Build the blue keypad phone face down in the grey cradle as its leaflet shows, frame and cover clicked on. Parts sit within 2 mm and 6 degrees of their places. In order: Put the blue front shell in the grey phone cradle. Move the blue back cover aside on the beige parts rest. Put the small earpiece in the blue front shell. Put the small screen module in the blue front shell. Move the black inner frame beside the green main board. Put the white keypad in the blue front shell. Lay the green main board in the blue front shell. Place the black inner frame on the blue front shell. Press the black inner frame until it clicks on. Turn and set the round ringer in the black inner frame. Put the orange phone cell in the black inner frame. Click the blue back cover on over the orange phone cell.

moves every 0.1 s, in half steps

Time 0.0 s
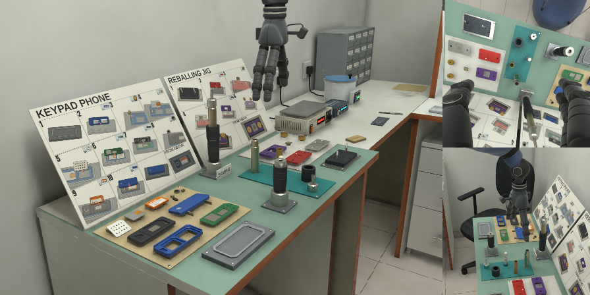C521 R530569531499600500457499410152t500408677i515590678m485590678e633438529

R501496497
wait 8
R503496498t500501500i500499500m500499500
R520490502499500503500t500509500i500491500m500491500e534522521
R540480508499500505500t500512500i500488500m500488500e569532528
R560470515496500509500t500511500i500489500m500489500
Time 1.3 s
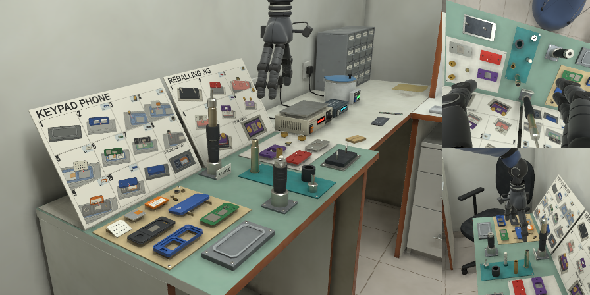C521 R533568532498600499457498410148t500414677i515585679m485585679e641441532

R574468513496500512500t500509499i500490499m500490499
R571474508494498513500t500507499i500489499m500489499
R562482502493498511500t500506500i500489500m500489500
R557486501492498510500t500506500i500488500m500488500
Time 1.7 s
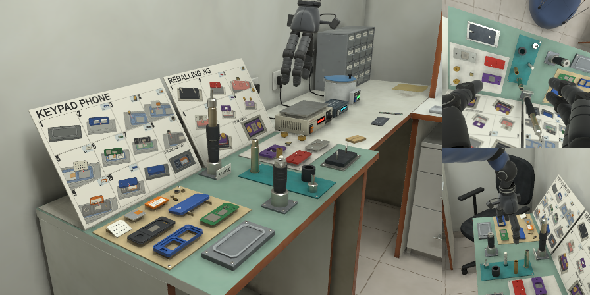C521 R549562535487599495458489410120t500426676i515569678m485569678e667451536

R555490497492498510500t500507500i500488500m500488500
R543496490492496510500t500508500i500488500m500488500
R534500486492494510500t500508500i500488500m500488500
R528502485492494510500t500509500i500488499m500488499
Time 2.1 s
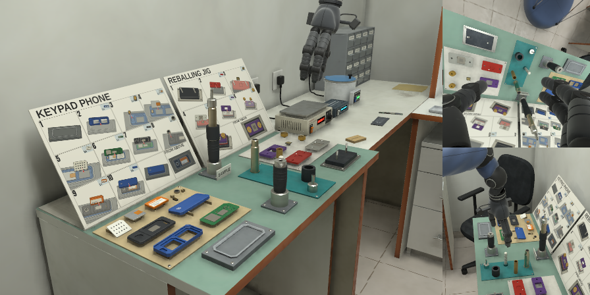C521 R558562534478597488462480409097t500435677i515555678m485555678e686466539

R528502485492496510500t500509500i500488494m500488494
R526504482493494511500t500509500i500488489m500488489
R519508474491492512500t500509500i500487484m500487484e553560503
R513512468489490513500t500510499i500496492m500496492e550536490
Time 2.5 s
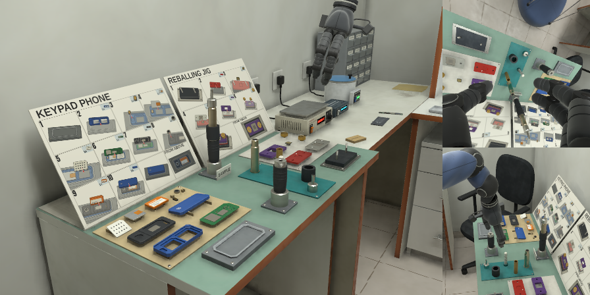C521 R564563530470593480469471409070t500445677i515538667m485538667e699481540

R510512466488490514500t500512493i500497493m500497493e548524482
R499516456486486520500t500512488i500499497m500499497e549540489
R489518443484480524500t500512484
R475518436484476524500t500510494i500496498m500496498
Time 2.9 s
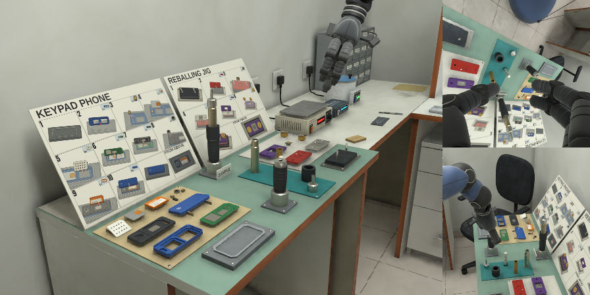C521 R563567521461587470482461410053t500459668i515535661m485535661e708489538

R462516430484474524500t500498502i500499499m500499499
R455510427486474523500t500499501e485576530
R452504429488476519500t500502497i500499500m500499500e472584538
R453498435490476518500t500508495i500495498m500495498e464576536
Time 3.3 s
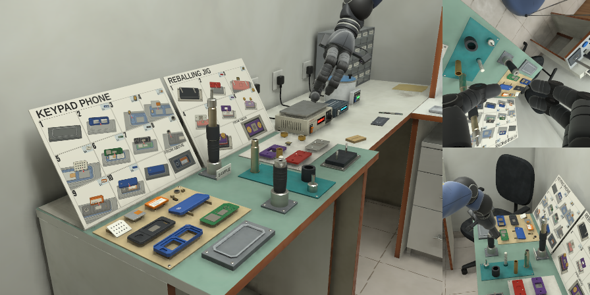C521 R554570505455575451509449414047t500463663i515533660m485533660e704506546

R455496438493478516500t500501496i500501500m500501500
R457494442494480513500t500499497
R459494445493480511500
R460492450496480509500e425606531
